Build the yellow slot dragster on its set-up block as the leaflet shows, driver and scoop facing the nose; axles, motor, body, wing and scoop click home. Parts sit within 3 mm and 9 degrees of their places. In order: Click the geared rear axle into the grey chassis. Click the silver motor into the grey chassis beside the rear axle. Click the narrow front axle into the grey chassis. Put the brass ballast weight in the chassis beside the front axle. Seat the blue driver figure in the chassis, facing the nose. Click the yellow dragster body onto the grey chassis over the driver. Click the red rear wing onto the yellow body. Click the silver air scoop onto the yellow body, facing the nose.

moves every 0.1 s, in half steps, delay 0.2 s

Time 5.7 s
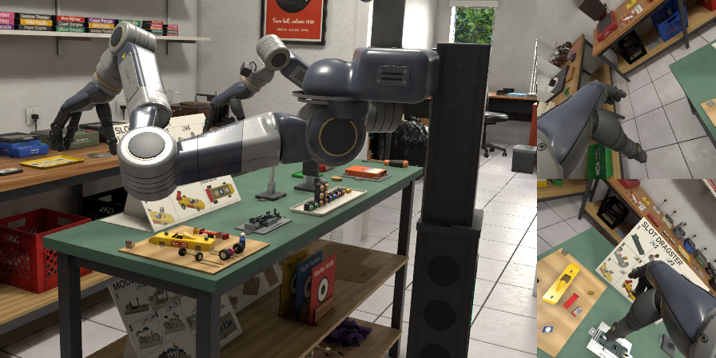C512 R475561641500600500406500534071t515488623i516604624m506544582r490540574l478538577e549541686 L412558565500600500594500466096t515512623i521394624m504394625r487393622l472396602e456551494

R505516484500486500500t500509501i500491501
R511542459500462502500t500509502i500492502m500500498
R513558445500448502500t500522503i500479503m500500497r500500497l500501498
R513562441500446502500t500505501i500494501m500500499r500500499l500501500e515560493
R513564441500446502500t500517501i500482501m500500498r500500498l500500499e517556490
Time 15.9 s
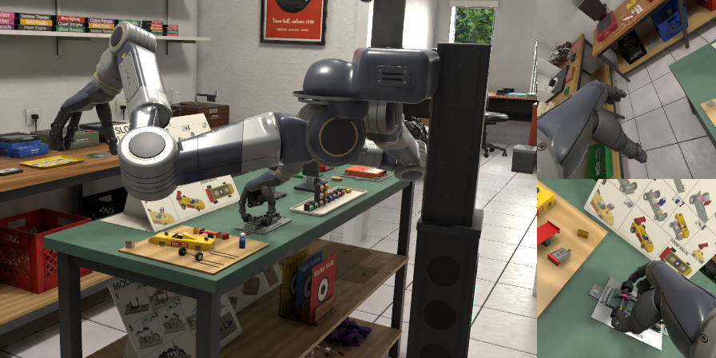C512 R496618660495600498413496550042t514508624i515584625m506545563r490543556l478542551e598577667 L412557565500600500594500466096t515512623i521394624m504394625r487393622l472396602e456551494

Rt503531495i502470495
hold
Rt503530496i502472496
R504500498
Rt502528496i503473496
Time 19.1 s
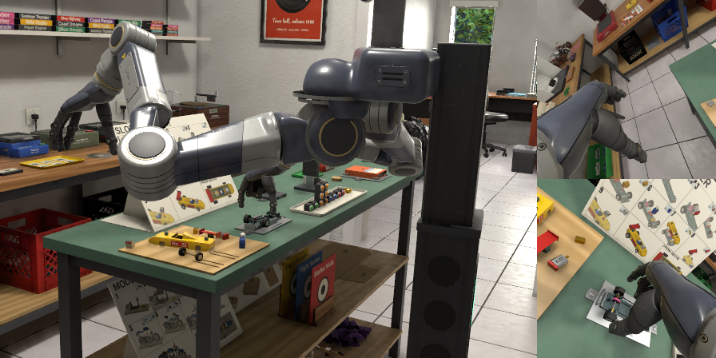C512 R496610660497600501413497550056t515498624i515595625m506543573r490540563l479539558e595575670 L412557565500600500594500466096t515512623i521394624m504394625r487393622l472396602e456551494

R484492475502466500500t500513500i500487500e490470523
R475490466500450500500t500513500i500487500e486460529
R473492464500446500500t500512500i500487500
R475496462500446500500t500511500i500488500
R475498462498444500500t500510500i500495500
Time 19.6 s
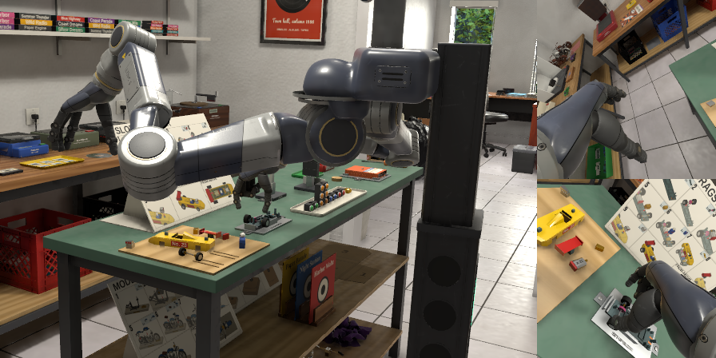C512 R492609654497600501403497524036t515511624i515581625m506543574r490540566l478539559e593569674 L412557565500600500594500466096t515512623i521394624m504394625r487393622l472396602e456551494

R475498462498444502500i500496500
R475498462500446502500t501505499i501491499m500500499
R473498462500446502500t501500500i500497500m500501500
R473498462498446500500t501508499i501492499m500500499
R475500462498446500500t500500501i499503501m500500501
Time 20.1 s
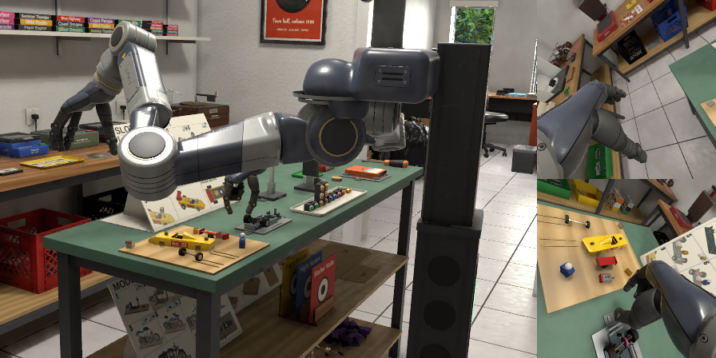C512 R484609644497600500404497471018t515523624i516568625m506543574r490540566l478539559e584561681 L412557565500600500594500466096t515512623i521394624m504394625r487393622l472396602e456551494

R475502462500446502500
R477504466500450502500e436504505
R481508471500458500500
R488506481500472500500
R497502490500488500500
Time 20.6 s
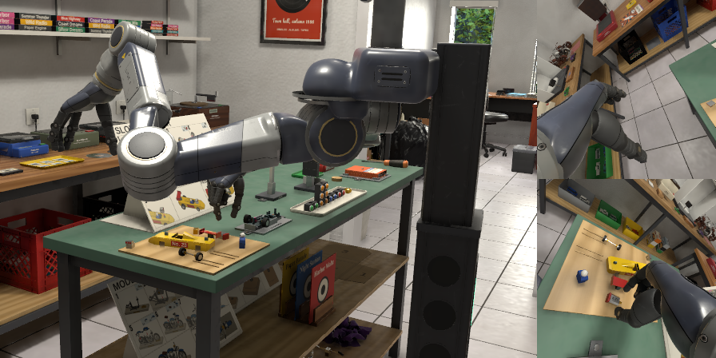C512 R477610634498600497430497429018t515524625i515570626m506543574r490540566l478539559e568560684 L412558565500600500594500466096t515512623i521394624m504394625r487393622l472396602e456551494

hold
hold
hold
R503528506500504502500
R505554510500508502500
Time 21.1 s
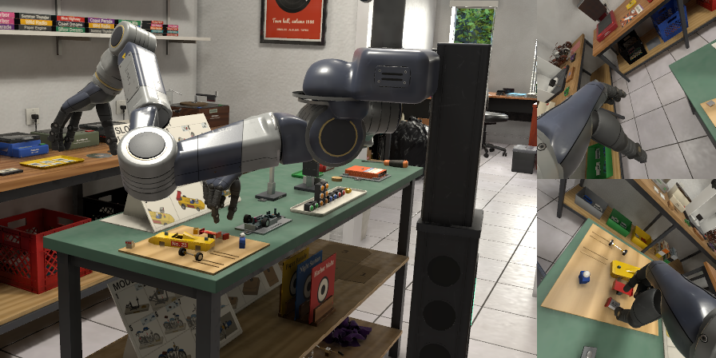C512 R476610632498600497436497423018t515524625i515570626m506543574r490540566l478539559e563561684 L412557565500600500594500466096t515512623i521394624m504394625r487393622l472396602e456551494

R504550506e509522491
R502532502
R502514500
hold
hold
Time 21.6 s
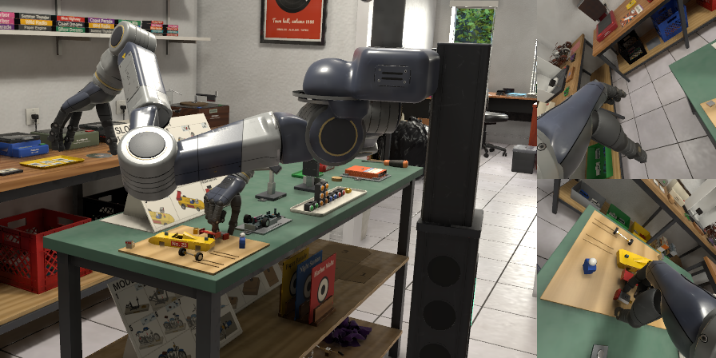C512 R476620634497600497434496425018t515523625i515569626m506543574r490540566l478539559e566566682 L412557565500600500594500466096t515512623i521394624m504394625r487393622l472396602e456551494

R497502494t500506500i500495500
R495502492i500494500
R497504494t500506500i500494500
Rt500503499i500497499
Rt500508498i501492498m500500498r500500499l501500499
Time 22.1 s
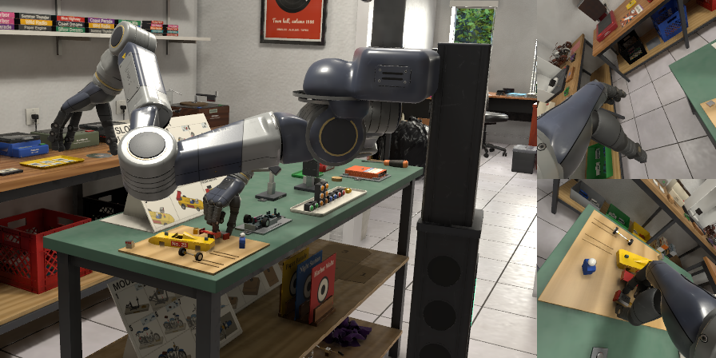C512 R476621633497600497434496425011t515528625i515564626m506543574r490540566l478539559e565566682 L412558565500600500594500466096t515512623i521394624m504394625r487393622l472396602e456551494

Rt501514496i502488496m500500497r500500497l501500497
Rt501516496i502486496m500500497
Rm500500497r500500497
R502498498m500500497r500500497l501500498
R502486498t501514496i502488496m500500497l501501498
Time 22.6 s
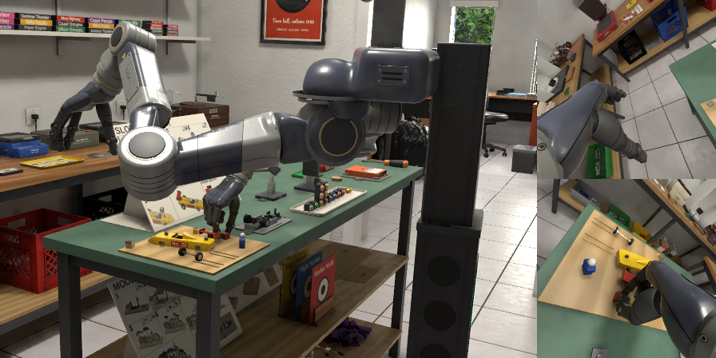C512 R476621633497600497434496425007t515531624i516560625m506544572r490540563l479539557e565566682 L412558565500600500594500466096t515512623i521394624m504394625r487393622l472396602e456551494

R502470500500496500500t501511497i502490497m500500497r500500497l500501498
R511456513500480498500t501508498i501492498m500500497r500500497l500500498
R520452524498462496500t501506498i501494498m500500497r500501497l500500498
R523464532496450494500t500505499i500495499m500500497l500501498e475476508
R525480534497446492500t500504499i500496499m500500499r499502500l500501500
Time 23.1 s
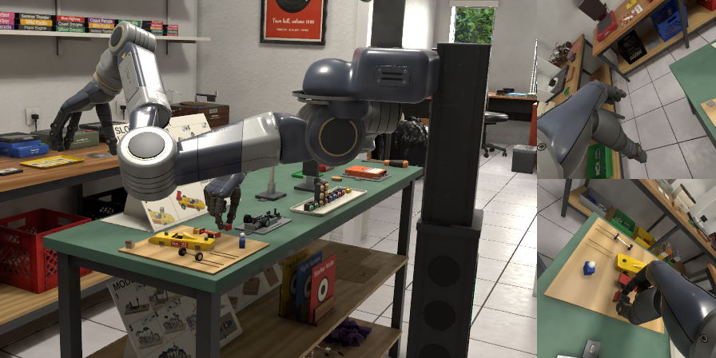C512 R477614635499600497442497418007t515531624i516561626m506544567r490540559l479540554e564564683 L412558565500600500594500466096t515512623i521394624m504394625r487393622l472396602e456551494

R525488532497446494500t501505499i501495499m500500501
R525494532497446494500i501496499r500501501
R525498532499446492500t500503499m500500502r500500502l500500501
R525498532501446492500i500497499m500500502l500499502e452476500
R527498532501446494500t500502500i500498499m500500503r500499502e454472500
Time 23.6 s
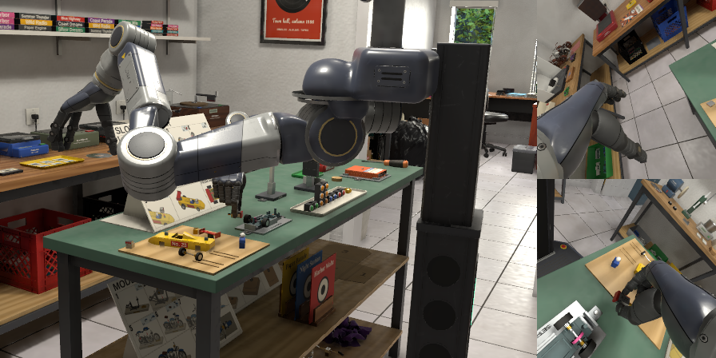C512 R484610644506600495490496401008t516530624i516562626m507544566r490542559l479541553e557560684 L412558565500600500594500466096t515512623i521394624m504394625r487393622l472396602e456551494

R527500532501446494500t500504499i500496498
R525500532503448492500t501508498i501492497m499500500
R525500532503448494500t501511497i501490497m500500497r500501498l501501498e457470496
R527500530503446494500t501514496i502487496e464446499
R527500530505446494500m500500497r500501497l501501498e464440497
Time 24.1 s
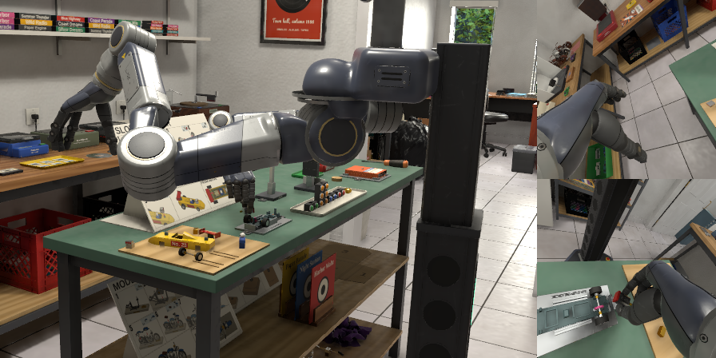C512 R491610654513599502540496408007t515530624i516561625m506544569r490541561l478540555e546554683 L412557565500600500594500466096t515512623i521394624m504394625r487393622l472396602e456551494

R527504532506446496500i502487496m500500497r500501497l500501498e467442495
R527506530506448496500e469444493
R522512524504456496500t502514496m500501498e473458490
R518516521504466498500e483480493
R511512511502480500500e492498497
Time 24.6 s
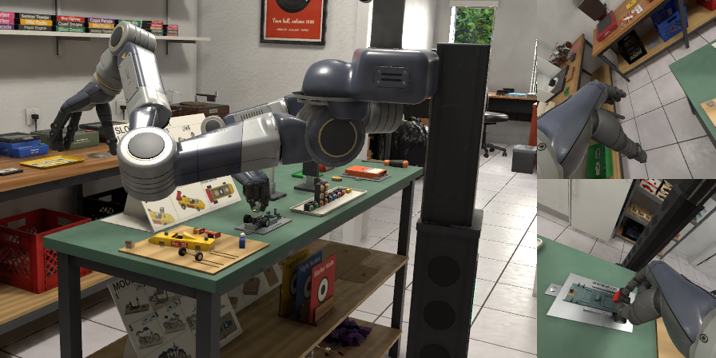C512 R497611662514598512577497436007t515531624i516560625m507544564r490542557l478541552e537539683 L412558565500600500594500466096t515512623i521394624m504394625r487393622l472396602e456551494

Rt501512497i502489497r499501499l500500499e496502498
hold
Rt501511497i502490497
R502502498t501508498i501492497m500500499
R504512498t500506499i500494498m500501500
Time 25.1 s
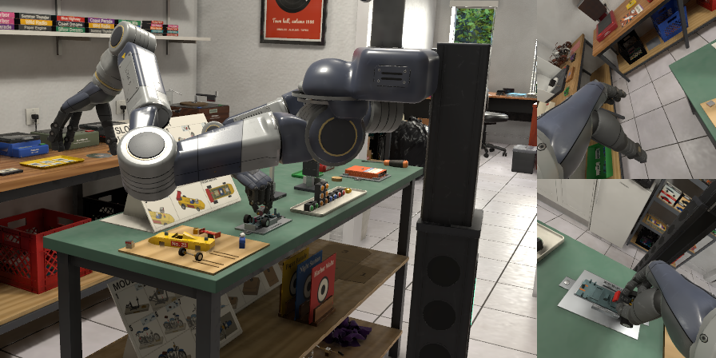C512 R499613666513598516586497450007t516531624i516561625m507545563r490543556l478542551e536536682 L412557565500600500594500466096t515512623i521394624m504394625r487393622l472396602e456551494

R504522498502500500500t500504499i500496499m500500501r500499501l501500501
R502518500t501506498i501494498m500499502r500499502l501499502
R500508500t501507498m500499502
R502504496i501493498
R503502494t501511497i501489497
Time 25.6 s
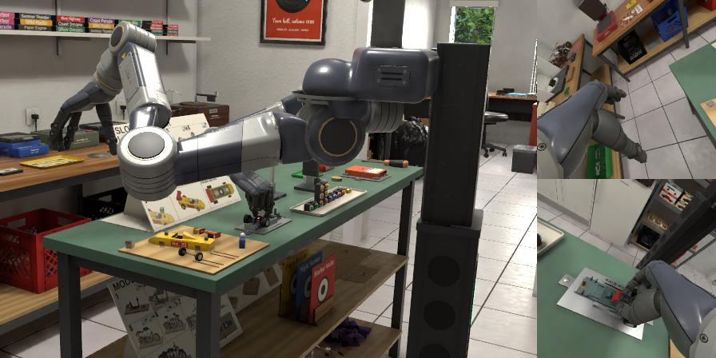C512 R499617666513598516586497450007t515530624i516561625m507544564r490542557l478541552e535538682 L412558565500600500594500466096t515512623i521394624m504394625r487393622l472396602e456551494

R501500494494500503500t501514496i502486496m500501499r500501499l500501499
R498500496490500505500t501515496
R498502500487490507500r500501498
R500504502485482509500t501513497i502488496m500500499e502500502
R502502502487496507500t500509498i502489497l500500499
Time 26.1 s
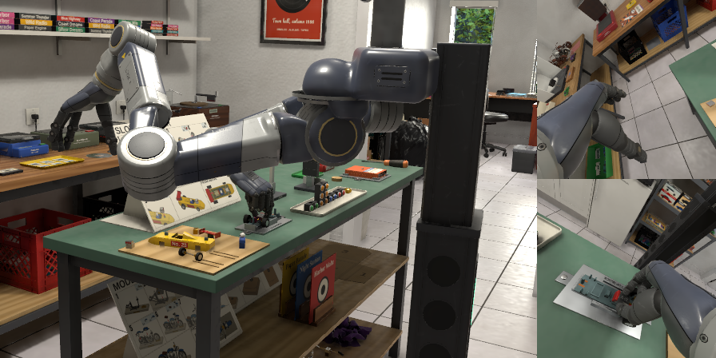C512 R499618665511599512587496451007t516531624i516561625m507545564r490543557l478541552e536540682 L412557565500600500594500466096t515512623i521394624m504394625r487393622l472396602e456551494

R504502500490516505500t499507498i501492497
R506504497494526504500t499505499i501494498m500500501l501500500
R506502497494524504500t499504499i500495499m500500502r500499502l501499502
R504502500492504503500t500506499i500494499m500499503r500499503
R502502504494484503500t501509498i501492498m500500501r500499502
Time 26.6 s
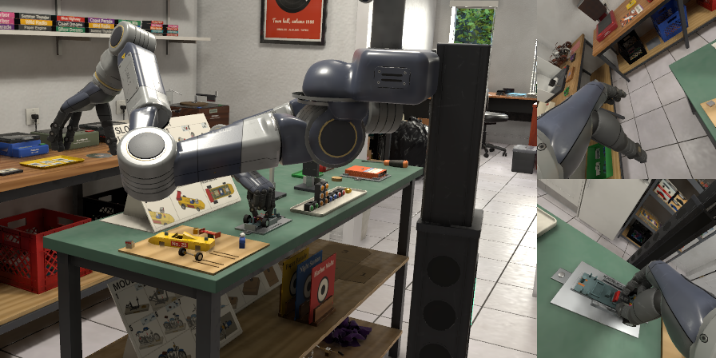C512 R500618665505600502583497445008t515530625i516561625m507545564r490543556l478542551e541541684 L412558565500600500594500466096t515512623i521394624m504394625r487393622l472396602e456551494

R500502502496486502500t501508498i501493498
Rt501506499i501495499
Rt501504499i501496499m500499502r500500501l500500501
Rt500503499i500497499m500499503r500500502l501500502
Rt500502499i500497499m500500502l500500501
R502504498t500501500i500499500m500501499r500500499
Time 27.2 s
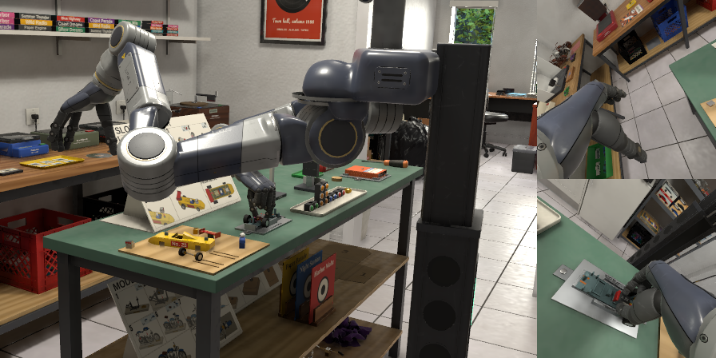C512 R499618665503600498586496450007t515531625i516562626m507544565r490542559l478541553e542541684 L412558565500600500594500466096t515512623i521394624m504394625r487393622l472396602e456551494

Rt500499500i500501500m500500498l500500499
R502502500t500498500i500502500m500500498
R502498500500498500500t500496500i500503500m500500499
R504486500t500495500i500504500e498486500
R504476502502496500500t500494501i500505500m500499503r500499503l500500502
R502482502t500497500i500503500m500498504r500499505
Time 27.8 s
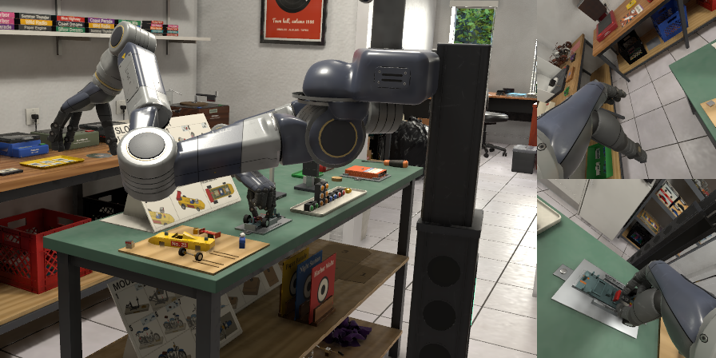C512 R500618665503600498587496450009t515530624i515564626m507544565r490542559l478540553e542541684 L412558565500600500594500466096t515512623i521394624m504394625r487393622l472396602e456551494

Rt500499500m499499507
R502498498t500501500r500499504l500500502
Rm500501504r500500502
Ri500499500r500500502
Rm500501502l500500502
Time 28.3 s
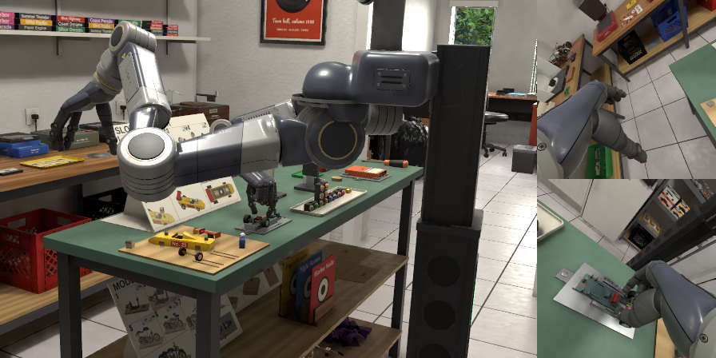C512 R500615666503600499587496452016t515525624i515568626m506543571r490541564l478540556e542539684 L412557565500600500594500466096t515512623i521394624m504394625r487393622l472396602e456551494

R502500498
R502502498l501500501
R502504500l501500501
R502506500l501499501
R502508498
R502508498
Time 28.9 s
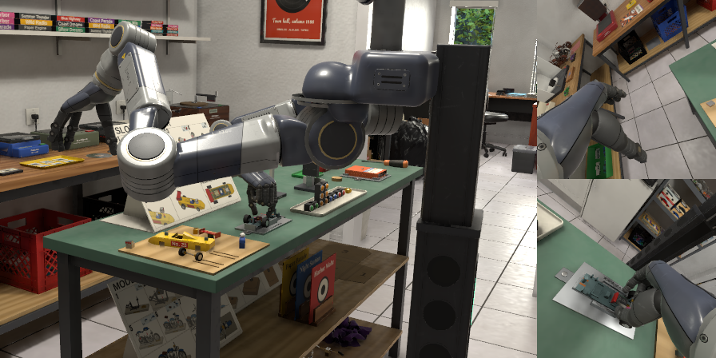C512 R500615666503600499587496452015t515526625i516568626m506544574r490541566l478540558e542539684 L412557565500600500594500466096t515512623i521394624m504394625r487393622l472396602e456551494

R502506498
R502504498
hold
hold
Rt500505500i500494500
hold
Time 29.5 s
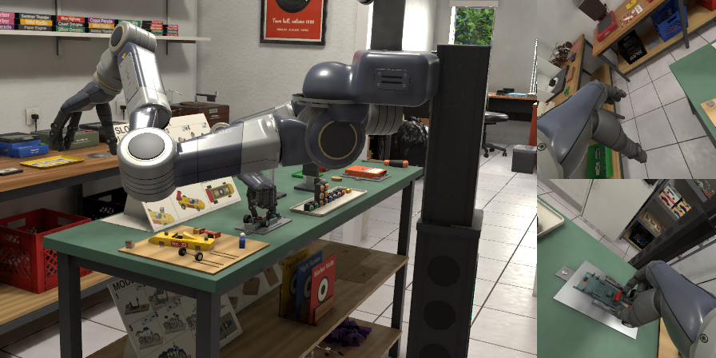C512 R500617666503600499587497452015t515526625i516568626m506544574r490540566l479539559e542540684 L412557565500600500594500466096t515512623i521394624m504394625r487393622l472396602e456551494

Rt500506500i500494500
Rt500503499i500497499
Rt500507498i501493498m500500499r500500499
Rt501511497i502489496m500500497r500500497l500500497
Rt501515496i502486495
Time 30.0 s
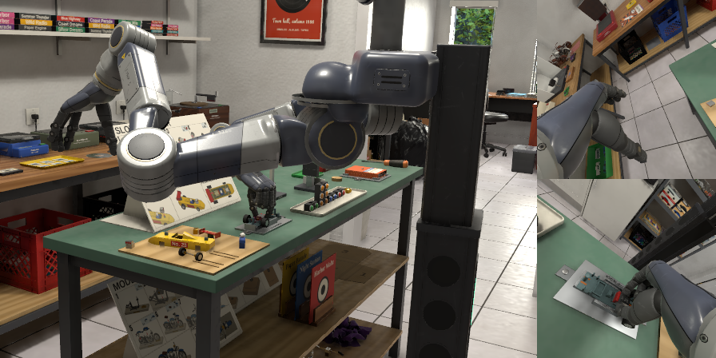C512 R500617666503600499587497452009t515529625i516562626m506544574r490540566l479539559e542540684 L412558565500600500594500466096t515512623i521394624m504394625r487393622l472396602e456551494

Rm500500497r500500497l501500497
Rm500500497r500500497l501501498
R502500500i502487496m500500497l501501498
Rm500500497r500500497l500500498
Rm500500497l500500498
Rm500500497r500501497l500500498
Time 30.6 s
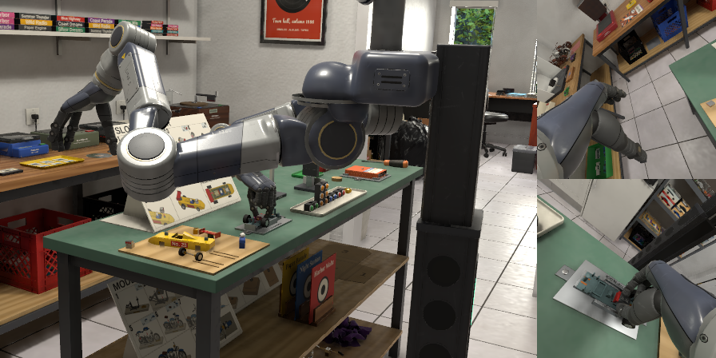C512 R500618666503600499587496452007t515531624i516560625m506544569r490540561l479540555e542540684 L412557565500600500594500466096t515512623i521394624m504394625r487393622l472396602e456551494

hold
Rm500500497r500501498l500501498
R502496498506500499500
R502490496518502498500m500501497r500501499
R499486494526502494500
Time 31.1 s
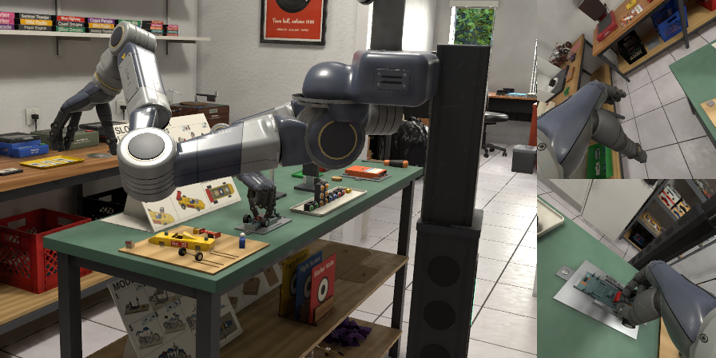C512 R500617666504600499587497451007t515531624i516561625m507544565r490541557l478541552e542540684 L412558565500600500594500466096t515512623i521394624m504394625r487393622l472396602e456551494

R499486494525500490500e463478487
R497486494523500488500r499501499l500501500
R497486494523500488500
R500488496519500490500
hold
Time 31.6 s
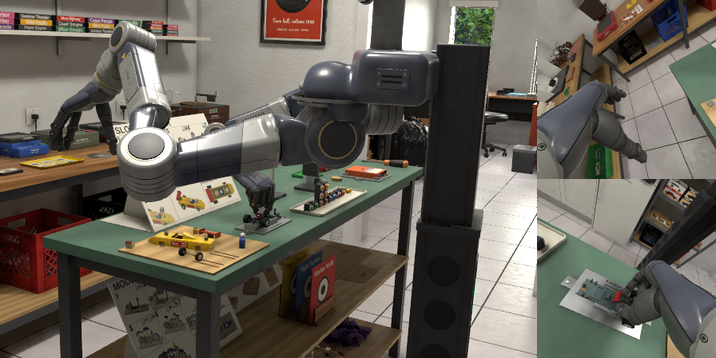C512 R499614666512597521587501451007t515531624i516561625m507545562r490542556l478542551e536536682 L412558565500600500594500466096t515512623i521394624m504394625r487393622l472396602e456551494

hold
hold
R504512500492502505500
R504522502487504507500
R502518504490502505500
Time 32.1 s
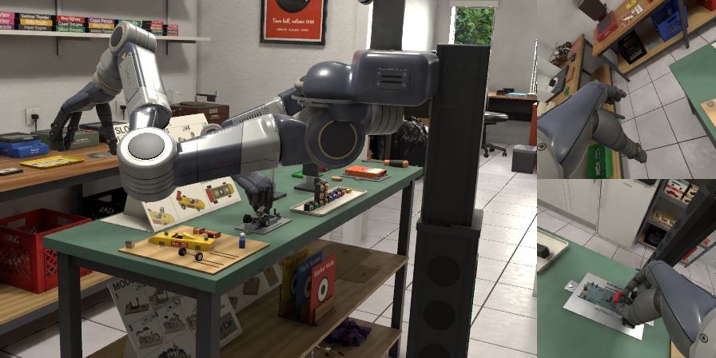C512 R499613666514595527587501451007t515531624i516561625m507545562r490543556l478542551e533535681 L412557565500600500594500466096t515512623i521394624m504394625r487393622l472396602e456551494

R500508502496500502500
R502504496
R503502492
R501502494494500504500
R498502496491500507500
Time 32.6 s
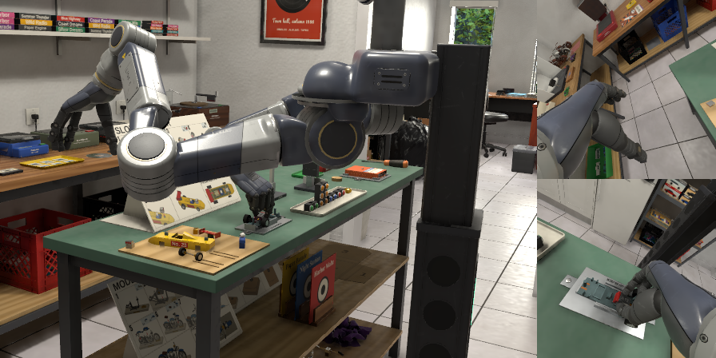C512 R500617666512597521586501449007t515531624i516561625m507545562r490543556l478542551e535538682 L412557565500600500594500466096t515512623i521394624m504394625r487393622l472396602e456551494

R498504500487490507500
R498504502485482507500e506498501
R500504502487496507500
R502504500490516505500
R504504498494524504500
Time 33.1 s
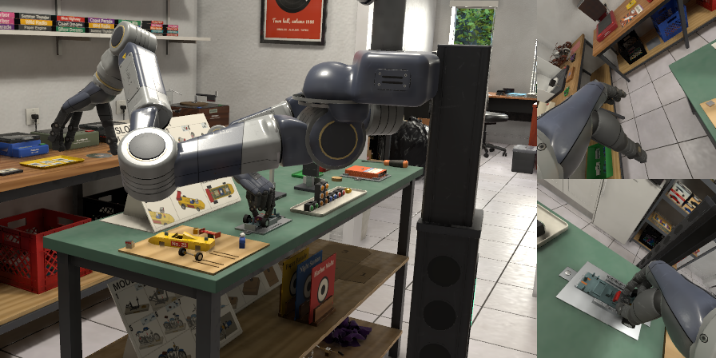C512 R499618665505599511589500455007t516531624i516561625m507545562r490543556l478542551e538538683 L412558565500600500594500466096t515512623i521394624m504394625r487393622l472396602e456551494

R506504497494524504500
R504504500494504504500
R502504502494486503500
R502504502496486502500
hold
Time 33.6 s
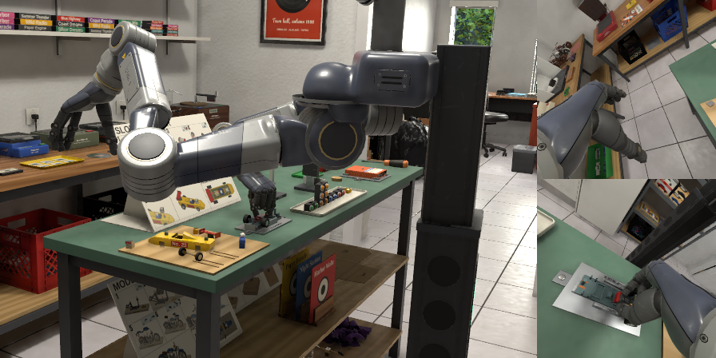C512 R500618666502600504584500445007t515531624i516560625m507545562r490543556l478542551e544540685 L412557565500600500594500466096t515512623i521394624m504394625r487393622l472396602e456551494

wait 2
Rt501507498i501494498
Rt501500500i500499500
Rt500498500i500501500
R502500500t500497500i500503500
R500488500494496499500t500496500i500504500
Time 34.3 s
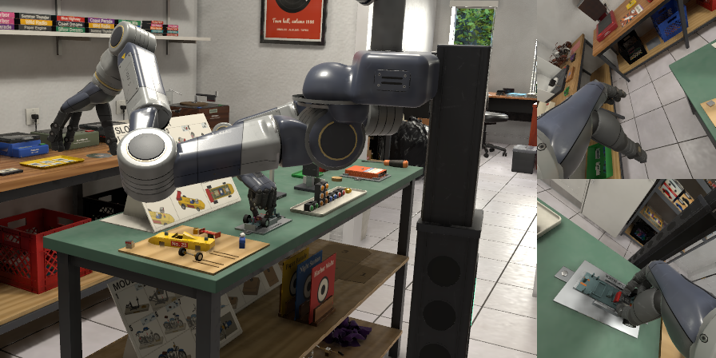C512 R500618666501600503586500449009t515530624i515561625m507545562r490543556l478542551e544540685 L412558565500600500594500466096t515512623i521394624m504394625r487393622l472396602e456551494

R500478502490494497500t500496500e490492499
R502482500494496497500t500498500i500503500m500500502r500499502l500499501
Ri500502500m500497504r501497503l501498505
R502498498m500498507r500498506l500499503
Ri499501500m500498508l501498505
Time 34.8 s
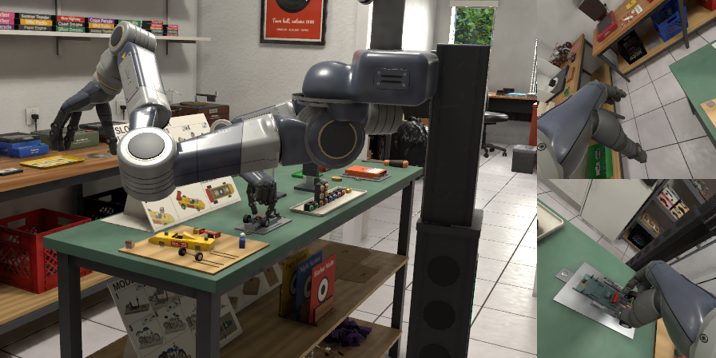C512 R500615666503600498587496452015t515526624i516566625m507545563r490542557l478541552e543539684 L412557565500600500594500466096t515512623i521394624m504394625r487393622l472396602e456551494

Rm500499504r500500503l501499504
Rm500501505r500500502
Rt500505500i500495500r500500504l500500503
R502496500
Rt500505500i501495500l500500501
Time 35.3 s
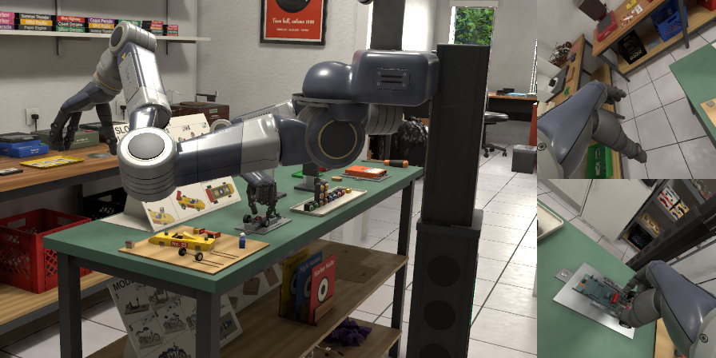C512 R500615666503600498587496452015t515525624i515567625m507542571r490540563l479539558e543539684 L412557565500600500594500466096t515512623i521394624m504394625r487393622l472396602e456551494

R502500498t500504500i501495500
R502502498t500504500i501495500
R502502498t500504500i500495500
R502504498t500504500i500495500
R502506498t500504500i500495500
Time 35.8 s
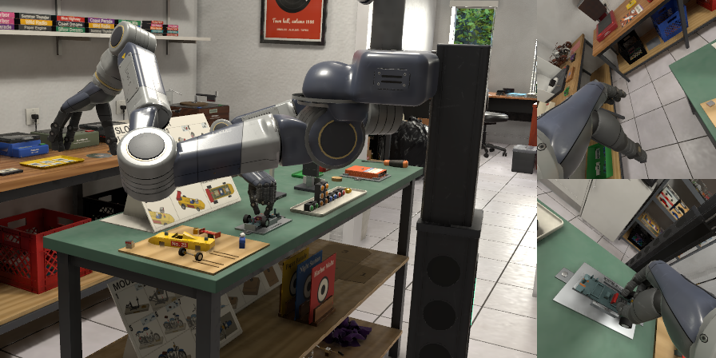C512 R500615666503600498587496452004t515533624i516559626m507544574r490540566l478539560e543539684 L412557565500600500594500466096t515512623i521394624m504394625r487393622l472396602e456551494

R502512500t499500500
R502524500t500504499i501495498r500500499
R502528498t501507498i502492497m500500497r500500497l501500498
R500526500i501493497
R500516500m500500497r500500497l501500497
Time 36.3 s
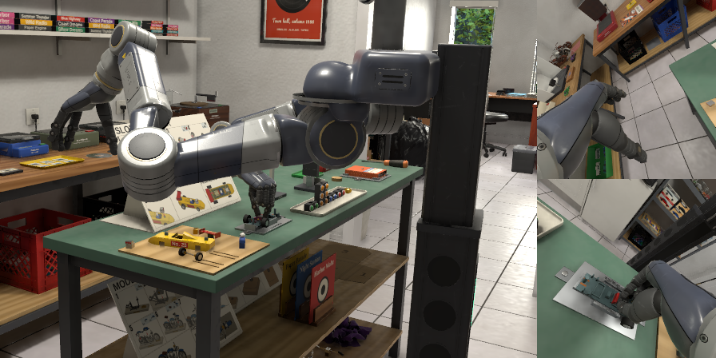C512 R500616666503600498587496451001t515534624i516556626m507544574r490540566l478539560e543540684 L412557564500600500594500466096t515512623i521394624m504394625r487393622l472396602e456551494

R502500500m500500497r500501498e498494500
R502492500
Rr500501498l500501498
Ri501493498m500500499
hold
